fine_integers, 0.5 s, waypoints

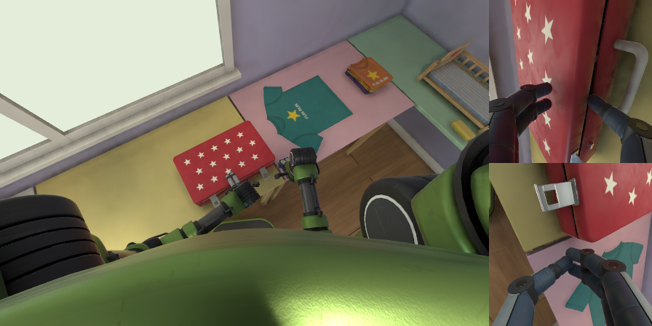R 388 -212 131, 50 15 -85, 81 24 53, 0, tips 0 -6 144, 12 3 146, -12 3 146. L 345 24 104, 67 32 -67, -61 -28 -74, 45, tips 0 31 145, 12 -32 147, -12 -32 147. Base. Head -6 69. Camera 87 -6 1001, 36 -4 -93, -10 -100 0
38761,-21152,13111,16371,21998,6258,0,0,-585,14421,1152,269,14622,-1151,271,14595,34549,2379,10374,-19979,12790,-5656,4541,0,3069,14528,1152,-3184,14655,-1151,-3180,14652,0,0,0,-979,12010

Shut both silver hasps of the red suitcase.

38752,-21162,13109,16374,22000,6261,0,0,-519,14378,1152,214,14607,-1151,198,14511,33050,1680,10257,-19995,12811,-5650,4767,0,3247,14524,1152,-3168,14633,-1152,-3159,14630,-4,14,-2,-959,12001
